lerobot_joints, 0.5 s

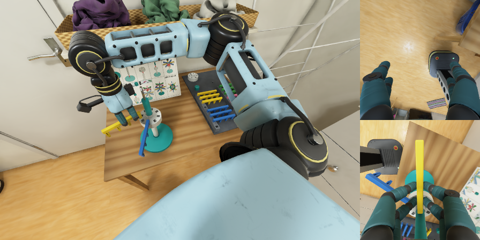R joints 107 29 -93 105 -76 91 -104, 421 -57 232, 2 -1 -100, 100 0 2, 6, tips 19 -11 130, 19 11 130, -19 11 131, -19 -11 131. L joints 22 103 -11 123 -74 94 -60, 354 379 236, 0 0 -100, 0 -100 0, 112, tips 19 66 131, 19 -66 131, -19 -66 131, -19 66 131. Torso joints 632. Base. Head -38 54. Camera 111 -44 572, 46 -36 -81, -62 -79 0
{"right_j1.pos": 106.8, "right_j2.pos": 29.0, "right_j3.pos": -93.4, "right_j4.pos": 105.0, "right_j5.pos": -75.7, "right_j6.pos": 90.8, "right_j7.pos": -104.3, "right_grip.pos": 5, "right_thumb_x.pos": 18.5, "right_thumb_y.pos": -10.9, "right_thumb_z.pos": 129.7, "right_index_x.pos": 18.6, "right_index_y.pos": 10.8, "right_index_z.pos": 130.3, "right_middle_x.pos": -18.6, "right_middle_y.pos": 10.7, "right_middle_z.pos": 130.9, "right_ring_x.pos": -18.6, "right_ring_y.pos": -10.9, "right_ring_z.pos": 130.7, "left_j1.pos": 22.4, "left_j2.pos": 102.6, "left_j3.pos": -10.8, "left_j4.pos": 122.9, "left_j5.pos": -73.6, "left_j6.pos": 93.5, "left_j7.pos": -60.2, "left_grip.pos": 100, "left_thumb_x.pos": 18.6, "left_thumb_y.pos": 66.1, "left_thumb_z.pos": 131.0, "left_index_x.pos": 18.6, "left_index_y.pos": -66.1, "left_index_z.pos": 131.0, "left_middle_x.pos": -18.6, "left_middle_y.pos": -66.1, "left_middle_z.pos": 131.0, "left_ring_x.pos": -18.6, "left_ring_y.pos": 66.1, "left_ring_z.pos": 131.0, "t1.pos": 631.8, "forward.pos": 0.0, "left.pos": 0.0, "turn_left.pos": 0.0, "pan.pos": -38.0, "tilt.pos": 54.0}

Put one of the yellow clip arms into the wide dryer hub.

{"right_j1.pos": 105.7, "right_j2.pos": 29.5, "right_j3.pos": -93.7, "right_j4.pos": 106.7, "right_j5.pos": -76.6, "right_j6.pos": 90.5, "right_j7.pos": -107.7, "right_grip.pos": 0, "right_thumb_x.pos": 18.5, "right_thumb_y.pos": 6.1, "right_thumb_z.pos": 121.7, "right_index_x.pos": 18.6, "right_index_y.pos": -17.2, "right_index_z.pos": 113.3, "right_middle_x.pos": -18.6, "right_middle_y.pos": -20.3, "right_middle_z.pos": 110.9, "right_ring_x.pos": -18.6, "right_ring_y.pos": 19.1, "right_ring_z.pos": 110.7, "left_j1.pos": 22.4, "left_j2.pos": 102.6, "left_j3.pos": -10.9, "left_j4.pos": 122.9, "left_j5.pos": -73.7, "left_j6.pos": 93.5, "left_j7.pos": -60.2, "left_grip.pos": 100, "left_thumb_x.pos": 18.6, "left_thumb_y.pos": 66.1, "left_thumb_z.pos": 131.0, "left_index_x.pos": 18.6, "left_index_y.pos": -66.1, "left_index_z.pos": 131.0, "left_middle_x.pos": -18.6, "left_middle_y.pos": -66.1, "left_middle_z.pos": 131.0, "left_ring_x.pos": -18.6, "left_ring_y.pos": 66.1, "left_ring_z.pos": 131.0, "t1.pos": 631.8, "forward.pos": 0.0, "left.pos": -0.1, "turn_left.pos": 0.0, "pan.pos": -37.9, "tilt.pos": 54.0}
